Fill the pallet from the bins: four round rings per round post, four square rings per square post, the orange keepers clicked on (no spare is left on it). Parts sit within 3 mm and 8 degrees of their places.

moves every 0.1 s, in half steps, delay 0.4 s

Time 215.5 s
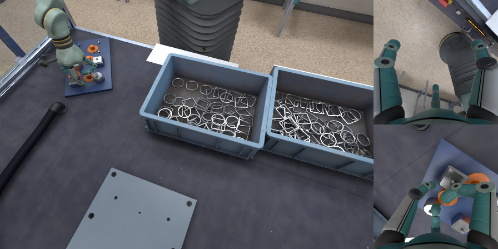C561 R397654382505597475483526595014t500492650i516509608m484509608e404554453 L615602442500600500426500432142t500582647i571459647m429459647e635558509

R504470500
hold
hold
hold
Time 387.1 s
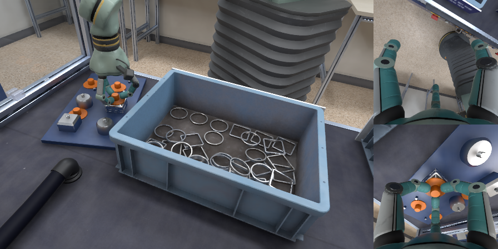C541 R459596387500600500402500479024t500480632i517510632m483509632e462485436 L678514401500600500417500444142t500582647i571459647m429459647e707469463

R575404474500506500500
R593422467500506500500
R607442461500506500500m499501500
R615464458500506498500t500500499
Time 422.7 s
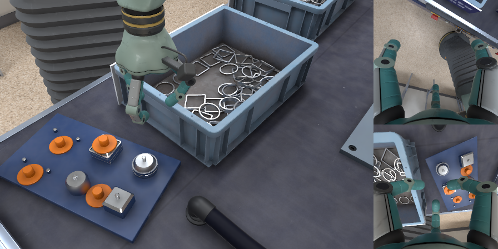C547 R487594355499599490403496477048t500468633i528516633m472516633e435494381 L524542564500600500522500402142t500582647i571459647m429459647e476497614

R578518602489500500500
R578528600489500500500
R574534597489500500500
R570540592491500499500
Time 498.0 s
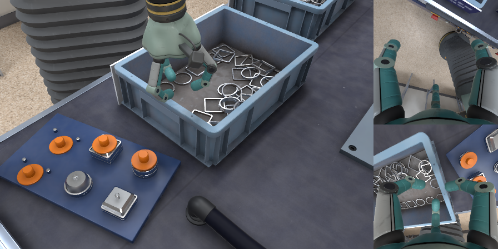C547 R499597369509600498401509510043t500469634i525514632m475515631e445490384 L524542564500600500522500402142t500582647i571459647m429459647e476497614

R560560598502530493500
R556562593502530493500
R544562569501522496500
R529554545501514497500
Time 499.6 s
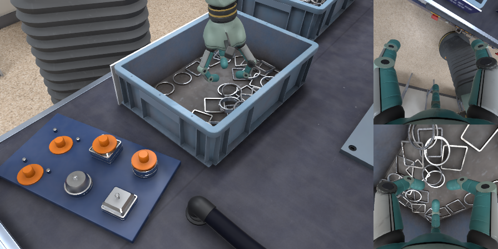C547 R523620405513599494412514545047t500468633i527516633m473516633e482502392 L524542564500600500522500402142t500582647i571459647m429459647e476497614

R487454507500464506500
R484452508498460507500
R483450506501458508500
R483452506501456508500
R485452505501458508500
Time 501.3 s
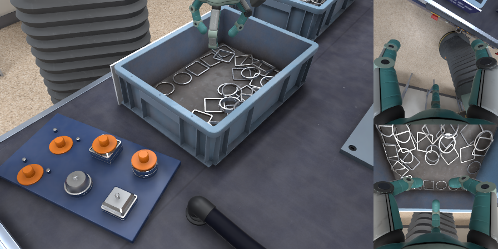C547 R516596408500600500405501469057t500463638i531519638m469519638e467488392 L524542564500600500522500402142t500582647i571459647m429459647e476497614

R514504504497500497500t500504496i496497495m504497495
R534516505495500493500t500505497i497498499m503498499
R561532506494500489500t500508497i490494497m510494497
R581542508493500486500t500501498i499499498m501499498
R592548508492500484500t500502499i496497497m505497497e582538528
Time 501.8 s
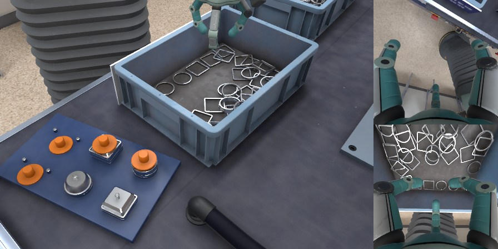C547 R518597408501600500405501469052t500466636i529517636m471517635e467488393 L523542564500600500522500402142t500582647i571459647m429459647e476497614

R594550509491500482500t500496501i503502498m497502498e584540534
R592554508493500479500t500498500e582542539
R586554508493500479500t500499499e577546539
R563552505
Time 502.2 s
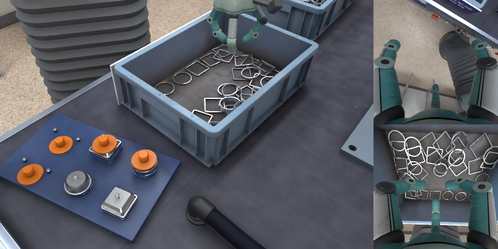C547 R531604409508600496405506469043t500469634i525514633m475514633e480494396 L524542564500600500522500402142t500582647i571459647m429459647e476497614

R539544501497500492500
R516526498t500500499
R504508501
hold
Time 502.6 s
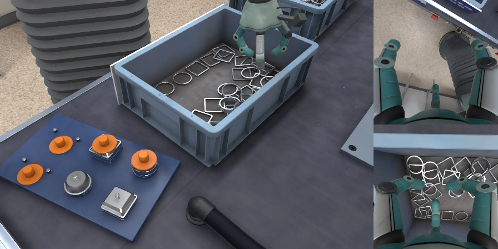C547 R547615410518598491406515468048t500468633i527516633m473516632e493502402 L524542564500600500522500402142t500582647i571459647m429459647e476497614

hold
hold
hold
hold
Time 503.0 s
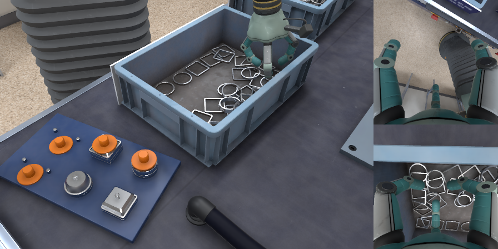C547 R550618409520598491406516468048t500468633i527516633m473516632e496505403 L524542563500600500522500402142t500582647i571459647m429459647e476497614

hold
R479498501499486503500t500508500i493496500m507496500
R462498501500472506500t500511500i490494500m510494500
R448500502499462509500t500510500i490494500m510494500
R443500501499458509500t500505500i496497500m504497500
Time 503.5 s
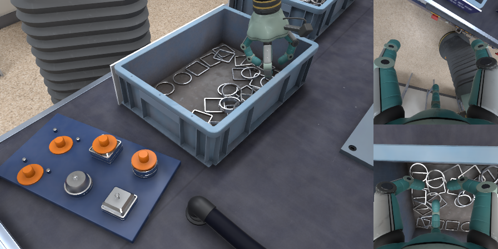C547 R550618409520598491407516468048t500468633i527516633m473516632e496505403 L524542564500600500522500402142t500582647i571459647m429459647e476497614

R441500502499456509500t500503500i496497500m504497500
R441500502500456511500
R440500504500458511500t500503500
R439500502500458511500t500500499i497499498m503499498
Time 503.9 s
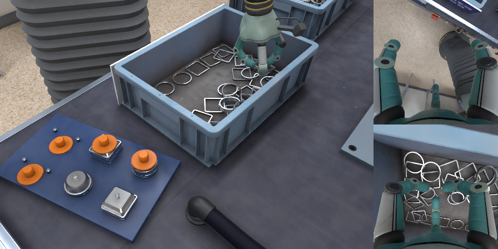C547 R542619409517598494415511449026t500479633i518510633m482511633e492504400 L524542563500600500522500402142t500582647i571459647m429459647e476497614

R441500502500456511500t500504497i492496495m508496495
R441500502500456511500t500501499i498499499m502499499
R442500503500456511500t500504499i495497498m504497498
R441500502500458511500t500499502i504502503m496502503
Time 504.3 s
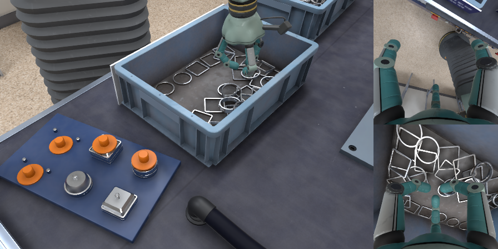C547 R531619410511599498432506427020t500481632i515509633m485509632e487503396 L524542564500600500522500402142t500582647i571459647m429459647e476497614

R441500502500458511500
R439500502500456511500
R442500503500456511500
R442500503498456511500
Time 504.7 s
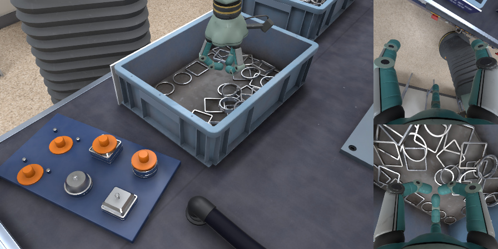C547 R519620410504600500458502409014t500483632i512507631m488507631e483502393 L524542564500600500522500402142t500582647i571459647m429459647e476497614

R442500503497458510500
R442500503499458509500
R444500503499460509500
R450500503499464509500
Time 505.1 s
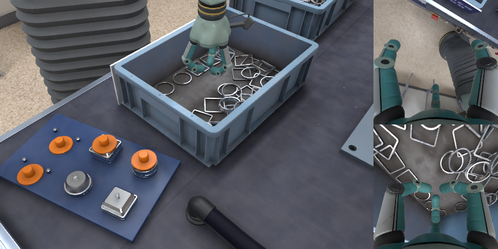C547 R510621410498600500482500402019t500482633i515508633m485508632e481500392 L524542564500600500522500402142t500582647i571459647m429459647e476497614

R466500501500476506500
hold
hold
hold
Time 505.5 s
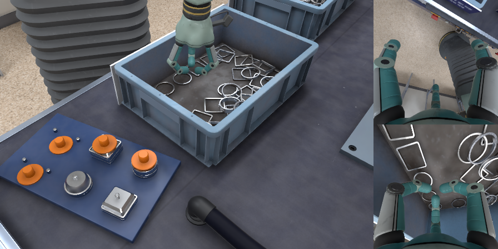C547 R500621410492600498508499400019t500482633i515508633m485508632e481498394 L524542564500600500522500402142t500582647i571459647m429459647e476497614

hold
hold
hold
R494516502e516516503
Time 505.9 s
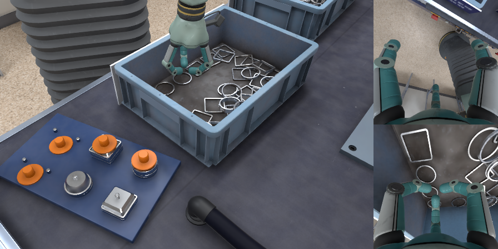C547 R498621410491600498513499401019t500482633i515508633m485508632e481498394 L524542564500600500522500402142t500582647i571459647m429459647e476497614

R492534501
R492544501
R494540500
R496532499
R494524500
R496514501
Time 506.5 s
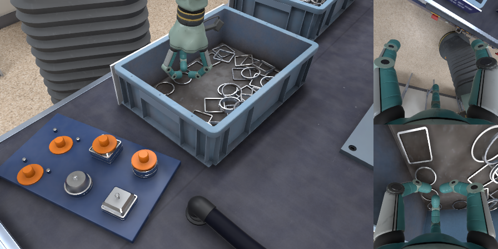C547 R497627410491600498513499401019t500482633i515508633m485508632e483502393 L524542564500600500522500402142t500582647i571459647m429459647e476497614

R496508501
R496504501
R497502503t500505500i496498500m504498500
hold
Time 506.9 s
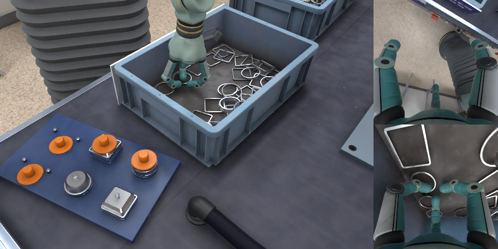C547 R497632410491600498513499401019t500482633i515508633m485508632e485508391 L524542563500600500522500402142t500582647i571459647m429459647e476497614

Rt500505500i495497500m504498500
Rt500505500i496497500m504498500
Rt500504500i496497500m504498500
Rt500504500i495497500m504497500
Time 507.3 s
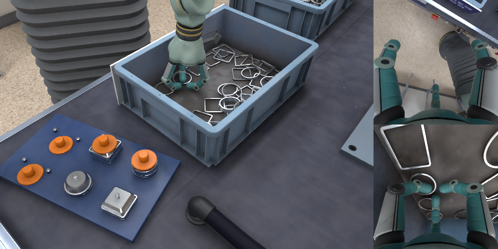C547 R497633410491600498513499401013t500486633i512507633m487507633e485509391 L524542564500600500522500402142t500582647i571459647m429459647e476497614

Rt500500499i499500500m504497500
Rt500502498i497498497m503498497
Rt500506495i493495493m507496493
Rt500510493i488493489m510494490
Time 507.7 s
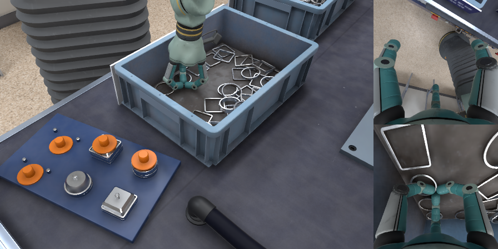C547 R497633410491600498513499401004t500490633i508505633m491505633e485509391 L524542564500600500522500402142t500582647i571459647m429459647e476497614

Rt500510493i488492490m510493491
R496494501
R499490498t500510493i490491491m509492492
R511486488
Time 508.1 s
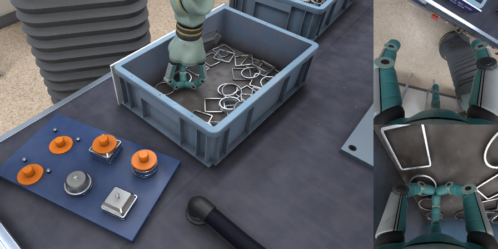C547 R497633410491600498513499401001t500490632i506505631m494505631e485509391 L524542564500600500522500402142t500582647i571459647m429459647e476497614

R524484477
R530492470499500503500
R527502474t500508495i493493493m507494494
R516506484t500503498i497497498m502498498
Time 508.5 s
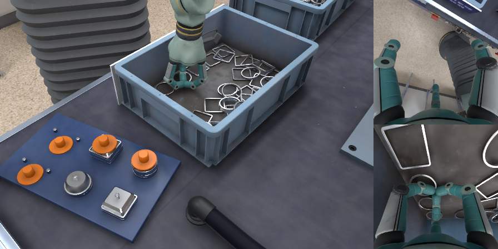C547 R498632409491600498513499401001t500490632i506505632m494505631e485508391 L524542564500600500522500402142t500582647i571459647m429459647e476497614

Rt500499500i501500500m499500500
R497496499t500498500i502501500m498501500
R496494501t500496500i503502500m497502500
R496482501t500495500i506503500m495503500
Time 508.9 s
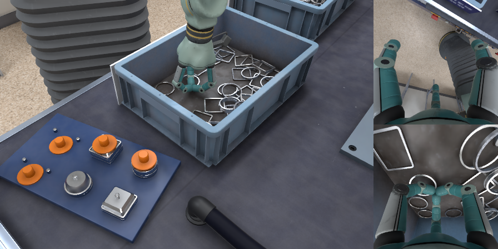C547 R503632404490599498513499401001t500490632i506505632m494505631e485508392 L524542564500600500522500402142t500582647i571459647m429459647e476497614

R499470503t500496500m495502500
R498460507501506497500m496501501e487468505
R496458512501512496500t500497500i504502500m495502501
R493462522501520491500t500489500i511506500m489506501
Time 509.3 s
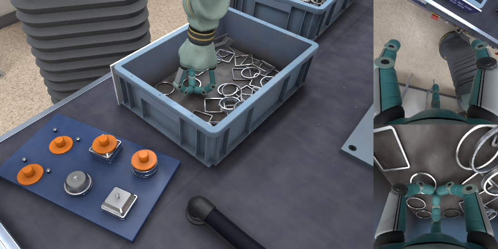C547 R503632404490599498513499401008t500486632i509506632m491507631e485508392 L524542564500600500522500402142t500582647i571459647m429459647e476497614

R491466529500526489500t500484501i515508501m485508501
R492472531502530487500t500487500
R495476527502528489500t500493500m493504500
R495484517502518493500
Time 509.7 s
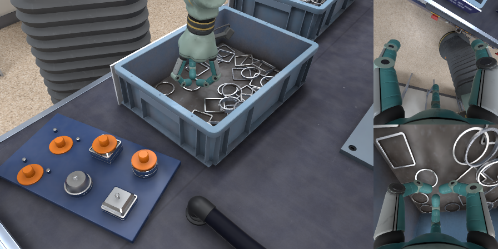C547 R503625406493600499506499400021t500481632i515509632m484509632e482501393 L524542564500600500522500402142t500582647i571459647m429459647e476497614

R496492508
hold
hold
hold
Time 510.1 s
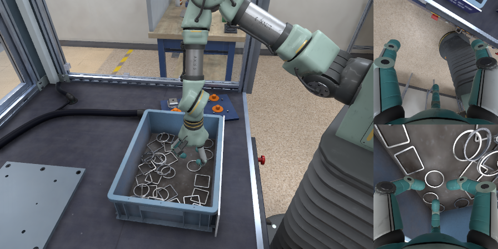C541 R505658395501600500453501588048t500468633i528516633m473516633e515534422 L574579256500600500427500568142t500582647i571459647m429459647e642534242

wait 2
Re500506508
Re503520534
R504496501499500502500e509536560
R504496501e511546569
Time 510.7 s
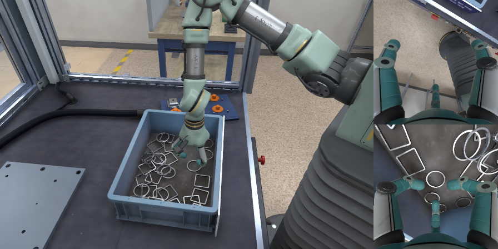C541 R505658394501600500453501589048t500468633i528516633m472516633e515534422 L574579256500600500427500568142t500582647i571459647m429459647e642534242

Re512552570
Re512556563
Re512560557
Re511560551
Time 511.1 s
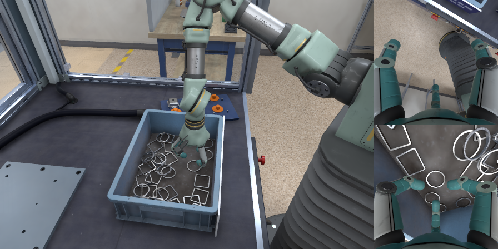C541 R505658394500600499453501588048t500468633i528516633m472516633e516539432 L574579256500600500427500568142t500582647i571459647m429459647e642534242

Re512558547
hold
hold
hold
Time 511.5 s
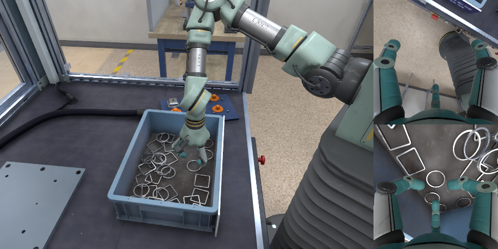C541 R505658394500600499453501588048t500468633i528516633m472516633e519549443 L574579256500600500427500568142t500582647i571459647m429459647e642534242

hold
R502518501500506500500
R502538501500512500500
R504548501501514498500
